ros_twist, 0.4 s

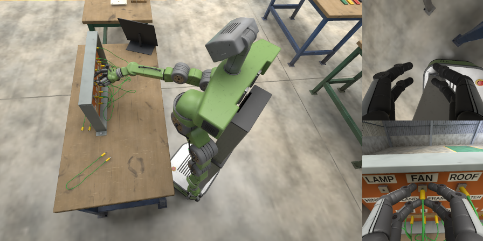R 769 188 1114, 67 67 -32, 70 -71 0, 22, tips 18 -19 147, 18 19 147, -18 9 144, -18 -9 144. L -147 275 571, -27 11 -96, 96 1 -27, 40, tips 18 28 147, 18 -28 147, -18 -28 147, -18 28 147. Base. Camera -100 591 2112, 24 -44 -87, -80 -59 8

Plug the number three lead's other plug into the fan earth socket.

right_twist: {linear: {x: 0.010, y: 0.012, z: 0.003}, angular: {x: 0.00, y: 0.00, z: 0.00}}
right_gripper: {position: 0.022}
right_thumb: {thumb_x: 0.000, thumb_y: 0.000, thumb_z: 0.000}
right_index: {index_x: 0.000, index_y: 0.000, index_z: 0.000}
right_middle: {middle_x: 0.000, middle_y: 0.000, middle_z: 0.000}
right_ring: {ring_x: 0.000, ring_y: 0.000, ring_z: 0.000}
left_twist: {linear: {x: -0.001, y: -0.001, z: 0.000}, angular: {x: 0.00, y: 0.00, z: 0.00}}
left_gripper: {position: 0.040}
left_thumb: {thumb_x: 0.000, thumb_y: 0.000, thumb_z: 0.000}
left_index: {index_x: 0.000, index_y: 0.000, index_z: 0.000}
left_middle: {middle_x: 0.000, middle_y: 0.000, middle_z: 0.000}
left_ring: {ring_x: 0.000, ring_y: 0.000, ring_z: 0.000}
cmd_vel: {linear: {x: 0.000, y: 0.000}, angular: {z: 0.000}}
